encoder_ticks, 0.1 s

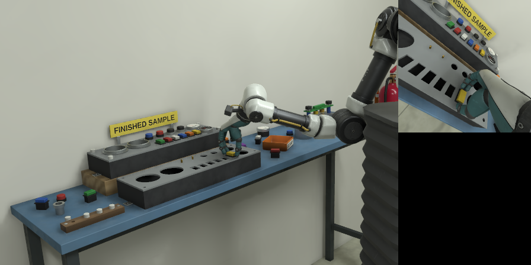R joints 18 6 92 -23 -87 50, 499 -352 79, 0 0 -100, 58 -82 0, 38, tips 15 21 124, 24 74 125, 6 74 125, -10 42 57, -22 41 53. Torso joints 442. Base. Camera 728 1154 535, -8 -97 -24, -99 10 -6
2254,2119,3094,1783,1058,2620,38,15,21,124,24,74,125,6,74,125,-10,42,57,-22,41,53,442,0,0,2048

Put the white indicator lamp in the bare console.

2257,2121,3100,1785,1050,2616,38,15,20,124,24,72,125,6,73,125,-10,41,62,-21,40,57,442,0,0,2048
